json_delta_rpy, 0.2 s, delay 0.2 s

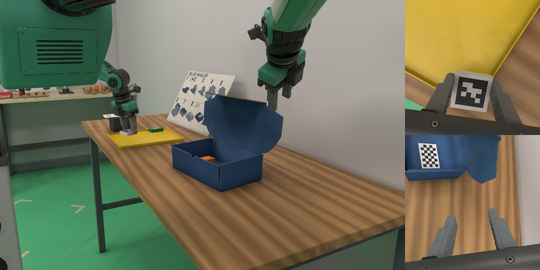R 510 -262 271, 43 43 -79, 87 4 49, 44. L 407 449 69, 20 6 -98, 26 -97 -1, 49. Base. Camera -101 -846 392, 54 81 -25, 83 -55 0

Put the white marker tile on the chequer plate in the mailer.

{"right": {"position": {"x": 0.3, "y": -0.3, "z": -0.2}}, "left": {"position": {"x": 11.8, "y": -42.8, "z": 7.4}, "rotation": {"roll": 0.0, "pitch": 0.0, "yaw": -1.7}, "grip": 0.35}}
